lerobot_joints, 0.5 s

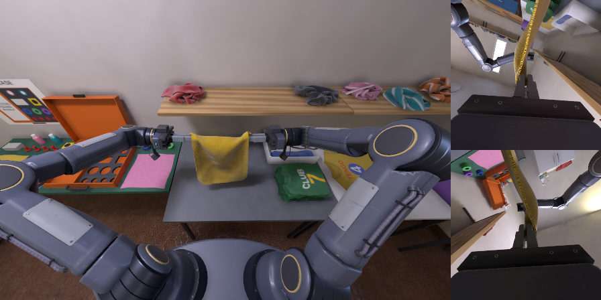R joints 11 30 0 97 65 85 68, 472 -89 375, -1 100 -4, -96 1 28, 4. L joints 53 40 53 94 38 72 85, 473 139 375, 1 -100 -4, 96 2 -28, 4. Torso joints 522. Base. Head 0 48. Camera 52 1 774, 67 0 -74, 0 -100 0
{"right_j1.pos": 10.7, "right_j2.pos": 30.0, "right_j3.pos": -0.3, "right_j4.pos": 96.7, "right_j5.pos": 65.5, "right_j6.pos": 85.3, "right_j7.pos": 68.2, "right_grip.pos": 4, "left_j1.pos": 52.5, "left_j2.pos": 40.0, "left_j3.pos": 53.1, "left_j4.pos": 93.6, "left_j5.pos": 38.5, "left_j6.pos": 71.8, "left_j7.pos": 84.9, "left_grip.pos": 4, "t1.pos": 522.0, "forward.pos": 0.0, "left.pos": 0.0, "turn_left.pos": 0.0, "pan.pos": 0.1, "tilt.pos": 47.9}

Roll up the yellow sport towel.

{"right_j1.pos": 9.9, "right_j2.pos": 30.8, "right_j3.pos": -2.3, "right_j4.pos": 96.9, "right_j5.pos": 65.8, "right_j6.pos": 86.3, "right_j7.pos": 88.3, "right_grip.pos": 0, "left_j1.pos": 50.2, "left_j2.pos": 38.7, "left_j3.pos": 47.6, "left_j4.pos": 93.9, "left_j5.pos": 41.5, "left_j6.pos": 74.0, "left_j7.pos": 102.5, "left_grip.pos": 0, "t1.pos": 522.0, "forward.pos": 0.0, "left.pos": 0.2, "turn_left.pos": 0.0, "pan.pos": 0.3, "tilt.pos": 47.9}
